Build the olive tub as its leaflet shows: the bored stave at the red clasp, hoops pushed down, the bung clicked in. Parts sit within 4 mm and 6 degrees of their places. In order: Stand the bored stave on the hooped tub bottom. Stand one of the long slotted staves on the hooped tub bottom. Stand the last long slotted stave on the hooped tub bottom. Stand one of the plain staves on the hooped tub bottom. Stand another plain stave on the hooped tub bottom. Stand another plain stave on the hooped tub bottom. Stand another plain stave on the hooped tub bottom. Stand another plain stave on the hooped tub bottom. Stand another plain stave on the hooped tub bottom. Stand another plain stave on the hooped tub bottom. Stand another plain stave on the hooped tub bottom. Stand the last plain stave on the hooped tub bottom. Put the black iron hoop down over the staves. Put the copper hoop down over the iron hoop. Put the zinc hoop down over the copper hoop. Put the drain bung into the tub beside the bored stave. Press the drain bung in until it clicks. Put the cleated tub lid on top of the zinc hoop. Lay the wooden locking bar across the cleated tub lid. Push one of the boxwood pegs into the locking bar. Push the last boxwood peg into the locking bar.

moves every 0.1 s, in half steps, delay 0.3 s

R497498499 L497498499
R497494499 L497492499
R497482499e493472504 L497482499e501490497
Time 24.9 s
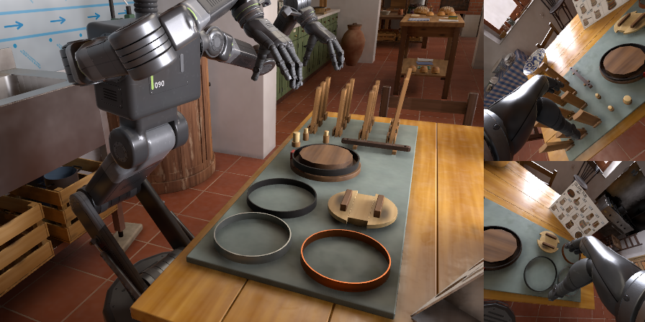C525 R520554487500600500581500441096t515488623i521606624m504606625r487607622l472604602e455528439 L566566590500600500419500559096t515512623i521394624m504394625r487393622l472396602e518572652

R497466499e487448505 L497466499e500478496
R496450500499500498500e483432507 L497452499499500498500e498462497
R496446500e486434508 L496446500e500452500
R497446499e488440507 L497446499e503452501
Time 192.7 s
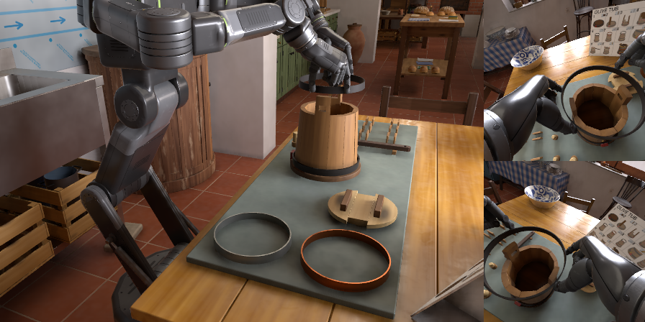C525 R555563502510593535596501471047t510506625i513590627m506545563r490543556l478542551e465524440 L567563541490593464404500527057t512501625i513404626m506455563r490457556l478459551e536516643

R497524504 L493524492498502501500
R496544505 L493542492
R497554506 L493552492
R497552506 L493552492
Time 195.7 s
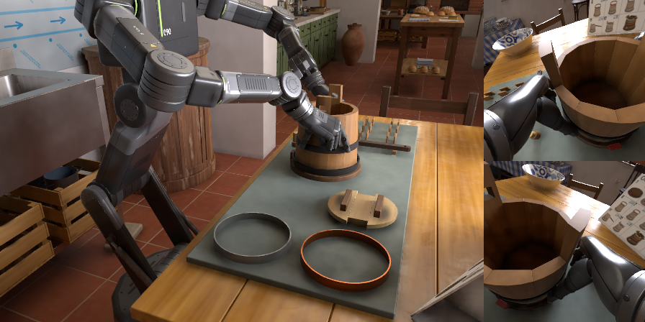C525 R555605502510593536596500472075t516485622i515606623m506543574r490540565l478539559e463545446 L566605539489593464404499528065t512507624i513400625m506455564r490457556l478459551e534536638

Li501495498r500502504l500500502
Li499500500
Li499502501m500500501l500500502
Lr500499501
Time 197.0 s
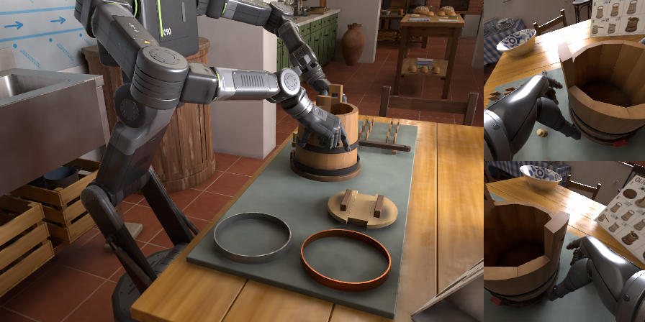C525 R553600496511593536596500472072t515488623i515606623m506543574r490540566l478539559e460542443 L567600545489593464404500528072t516512623i516394624m506457574r490460566l479461560e533533642

R497404499 L497404499e504450507
R497406499 L499406498
R497414499 L498414501
R498430501 L497430499
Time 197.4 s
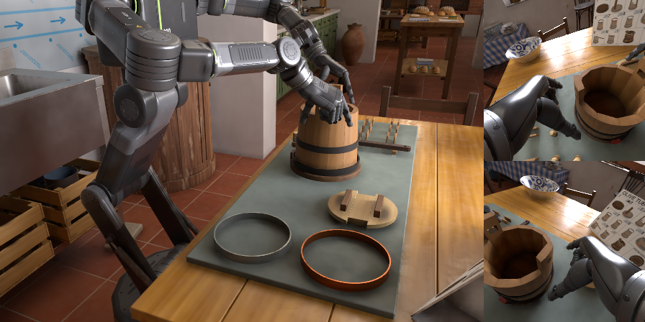C525 R553581495511593536596500471072t515488623i515606623m506543574r490540566l478539559e459533438 L568581546489593464404500528072t516512623i516394624m506457574r490460566l479461560e532525647

R498450501 L497452499
R498472501 L497474499
hold
L499496498
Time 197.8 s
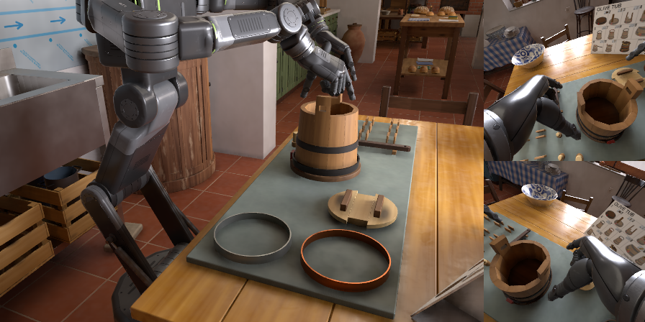C525 R553565495511593536596500471072t515488623i515606623m506543574r490540566l478539559e460525437 L568565546489593464404500528072t516512623i516394624m506457574r490460566l479461560e532516649

hold
hold
hold
R495498498 L495498498
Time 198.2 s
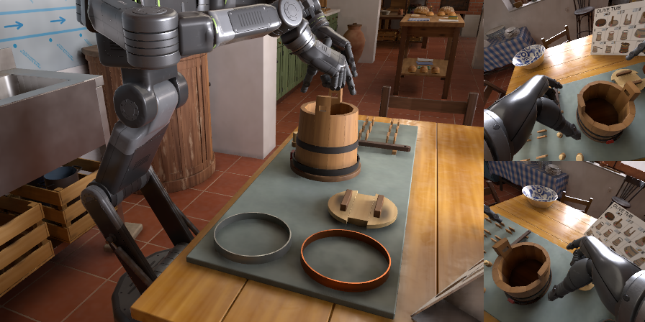C525 R553563495510593536596500472072t515488623i515606623m506543574r490540566l478539559e460523437 L568563546489593464404499528072t516512623i516394624m506457574r490460566l479461560e533515649

hold
hold
hold
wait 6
B502497500
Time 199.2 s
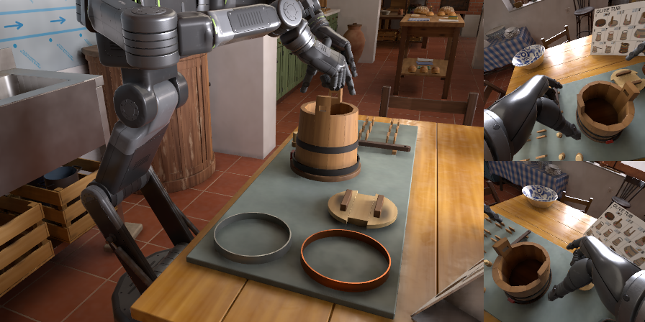C525 R553563495510593536596500472072t515488623i515606623m506543574r490540566l478539559e460523436 L568563546489593464404500528072t516512623i516394624m506457574r490460566l479461560e533515648

B509489500
B518478500
B527466500
B533458500
B537454500
B535457500
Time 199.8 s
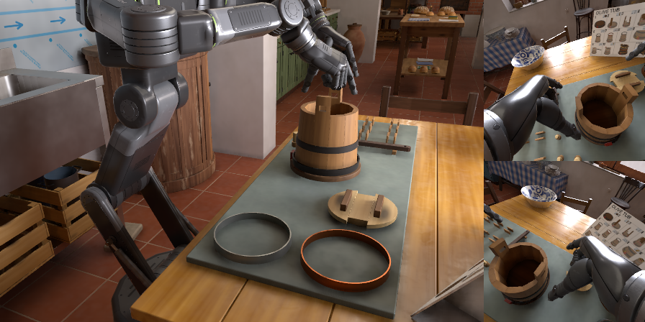C525 R553563493511593535596500472072t515488623i515606623m506543574r490540566l478539559e461523431 L568563544489592463404500528072t516512623i516394624m506457574r490460566l479461560e534515643

L499498507 B530463500
B522473500
B512486500
hold
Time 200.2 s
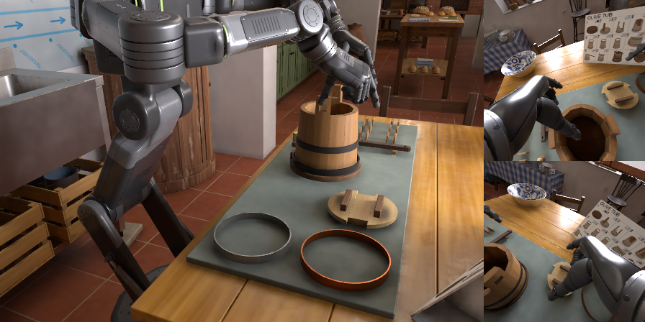C525 R559564468510593536596500471072t515488623i515606623m506543574r490540566l478539559e467523409 L574563520489593464404499528072t516512623i516394624m506457574r490460566l479461560e540515620

hold
hold
hold
hold
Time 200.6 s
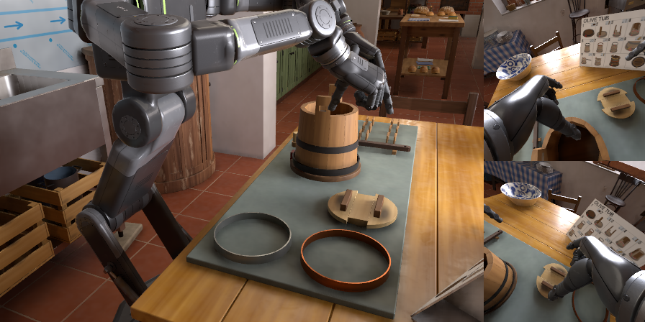C525 R562563457510593536596500472072t515488623i515606623m506543574r490540566l478539559e470523400 L577563508489593464404499528072t516512623i516394624m506457574r490460566l479461560e542515612

hold
hold
hold
hold
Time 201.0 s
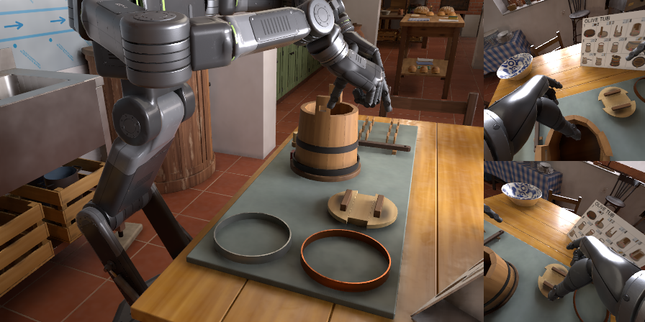C525 R562563458510593536596500472072t515488623i515606623m506543574r490540566l478539559e470523400 L577563510489593464404500528072t516512623i516394624m506457574r490460566l479461560e542515612

hold
hold
hold
hold
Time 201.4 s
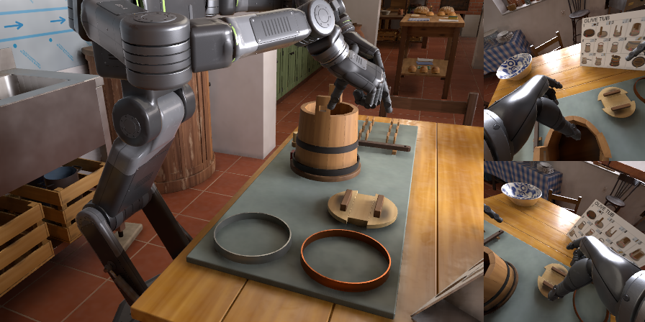C525 R562563458510593536596500472072t515488623i515606623m506543574r490540566l478539559e470523400 L577563509489593464404499528072t516512623i516394624m506457574r490460566l479461560e542515612

hold
hold
hold
hold
